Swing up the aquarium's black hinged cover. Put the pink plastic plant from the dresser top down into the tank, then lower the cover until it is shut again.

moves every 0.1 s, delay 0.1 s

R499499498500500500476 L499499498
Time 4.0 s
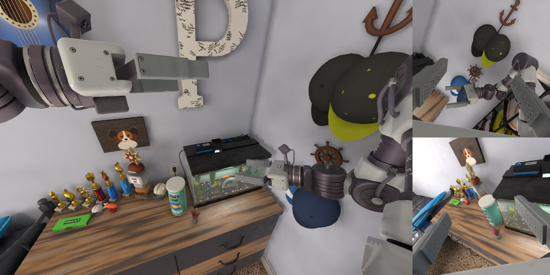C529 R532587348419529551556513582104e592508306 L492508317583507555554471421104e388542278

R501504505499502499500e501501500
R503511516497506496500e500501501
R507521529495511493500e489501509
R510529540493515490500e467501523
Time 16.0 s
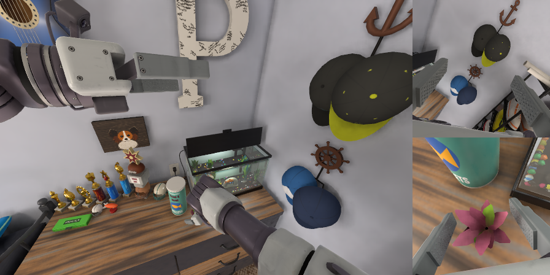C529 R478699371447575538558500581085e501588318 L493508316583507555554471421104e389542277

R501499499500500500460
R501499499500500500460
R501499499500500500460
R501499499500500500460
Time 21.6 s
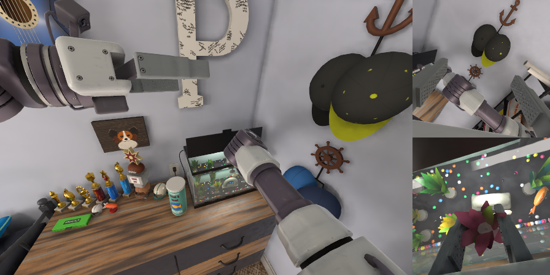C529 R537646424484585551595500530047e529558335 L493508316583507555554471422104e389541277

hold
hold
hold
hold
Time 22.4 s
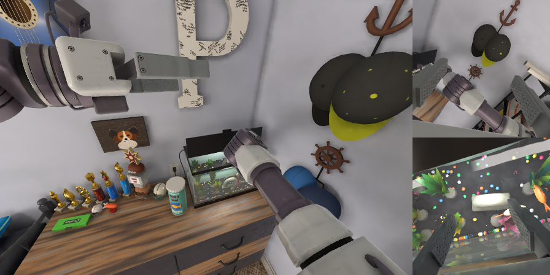C529 R537643424484585551595500530080e528556334 L493508316583507555554470422104e389541277

R499453498
R499445498501500500500
R499441499502500501500
R499441500505500502494
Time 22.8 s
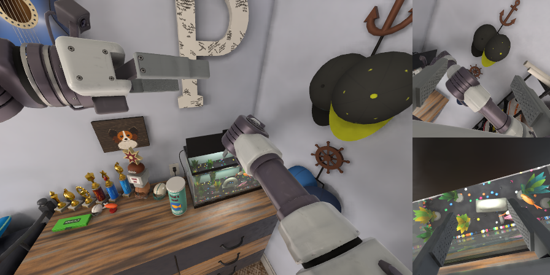C529 R536623424484584552595500530080e526543332 L493508316583507555554470421104e389541277

R499441502509500503500
R499443503513500504500e493469489
R498446504516499505500
R497451507517499505500
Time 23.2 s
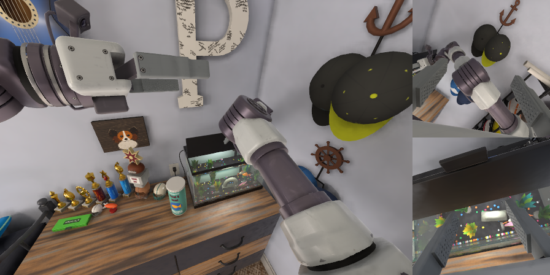C529 R536600426479573565595500531074e523529327 L493507316583507555554470421104e389541277

R496457511516500505500
R495470516512500504500
R494485519
R495495517
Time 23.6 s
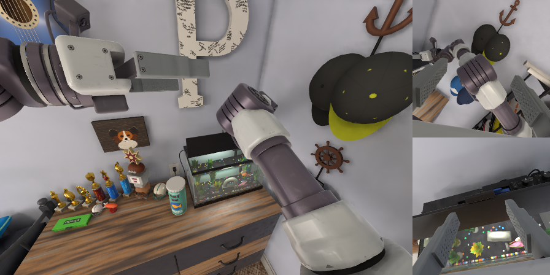C529 R534587432475561576595500531074e523526326 L493507316583507555554471421104e389541278

R498499509
R500499501
hold
hold
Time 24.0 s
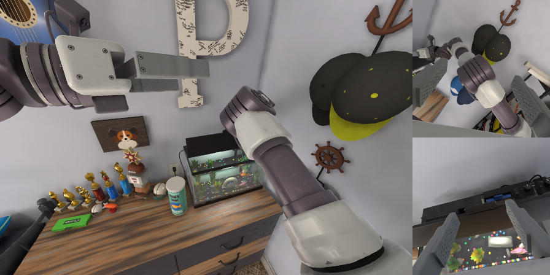C529 R533587434475561576595500531074e524527327 L493507316583507555554470422104e389541277

hold
hold
hold
R499501498
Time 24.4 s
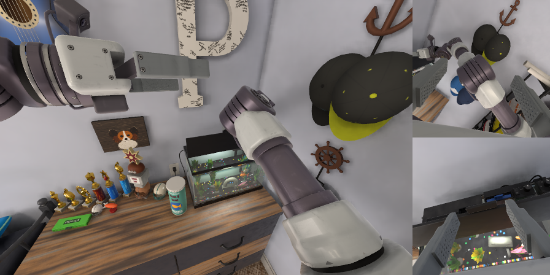C529 R533587435475561576595500531074e524527327 L493507316583507555554471422104e389541277

R499500498
hold
hold
hold
